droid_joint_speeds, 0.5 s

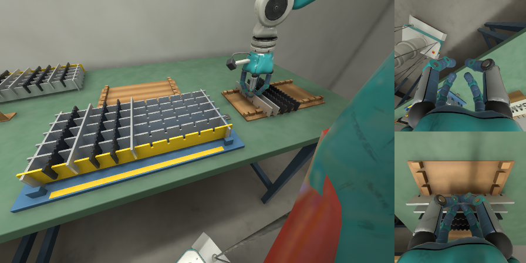R joints 35 92 -65 117 -103 63 -72, 312 -476 37, -3 -6 -100, 34 -94 5, 3, tips 0 -8 122, 8 0 123, 0 8 123, -8 0 122. L joints 107 84 -121 119 -80 60 119, 381 370 165, 0 0 -100, 30 95 0, 27, tips 0 21 123, 20 0 123, 0 -20 123, -20 0 123. Torso joints 529. Base. Head -44 44. Camera 135 -57 267, 52 -50 -69, -70 -72 0

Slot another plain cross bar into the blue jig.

[0.23, -0.08, 0.14, 0.25, 0.07, 0.34, 0.31, 1.00, 0.000, 0.000, 0.000, 0.000, 0.000, 0.000, 0.000, 0.000, 0.000, 0.000, 0.000, 0.000, 0.00, 0.00, 0.00, 0.00, 0.00, 0.00, 0.00, 0.78, 0.000, 0.000, 0.000, 0.000, 0.000, 0.000, 0.000, 0.000, 0.000, 0.000, 0.000, 0.000, 0.000, 0.000, 0.000, 0.000, 0.00, 0.00]
